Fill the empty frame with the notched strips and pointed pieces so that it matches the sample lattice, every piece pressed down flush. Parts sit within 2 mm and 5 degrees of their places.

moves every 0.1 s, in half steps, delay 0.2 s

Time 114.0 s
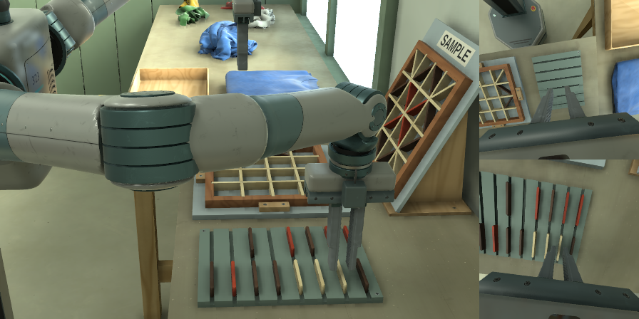C526 R543644450500600500600500504018e476565398 L504614623500600500496500600030e439558677

R498524500
R498514500
hold
R498500500
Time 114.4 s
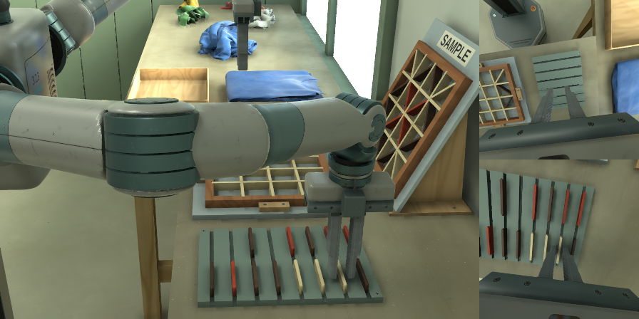C526 R543649450500600500600500503018e477567398 L505614623500600500496500600030e439558677

R498500500500500500482
hold
R498498500
hold
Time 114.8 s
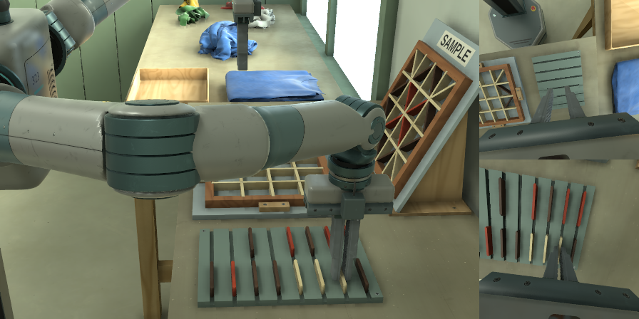C526 R543650450500600500600500503005e477568398 L504614623500600500496500600030e439558677

R498494500
R498478500
R497460503e499478506
R496450516500502500500
R496452536500506500500
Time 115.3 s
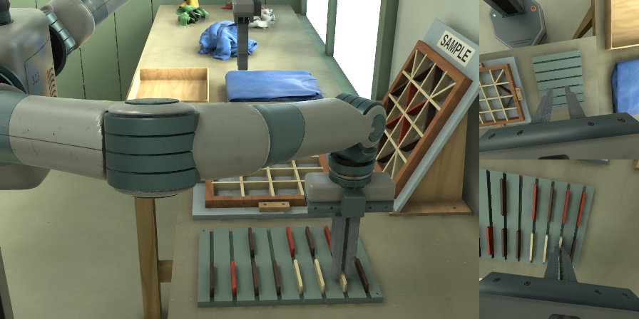C526 R543648450500600500600500503005e477567398 L505614623500600500496500600030e439558677

R496462563500512500500
R497472587500518500500
R496480610500522500500
R494486626500524500500e548480580
